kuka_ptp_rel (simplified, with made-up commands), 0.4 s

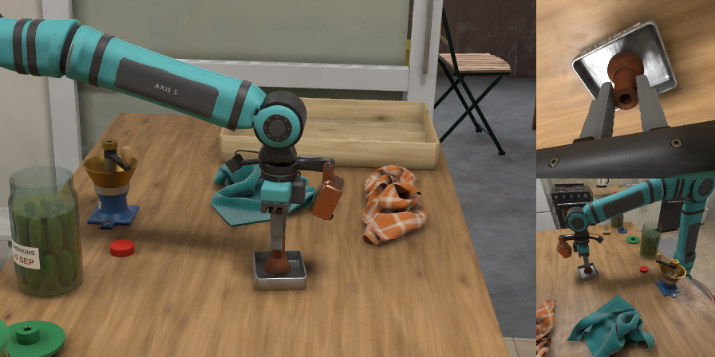R joints -7 4 103 0 74 2, 680 80 75, 0 0 -100, -10 100 0, 23. Camera 1017 -1317 767, -23 90 -37, 97 25 1

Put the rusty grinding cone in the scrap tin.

PTP_REL {A1 0.00, A2 0.06, A3 0.53, A4 0.00, A5 -0.59, A6 0.01}
GRIP(0.0)
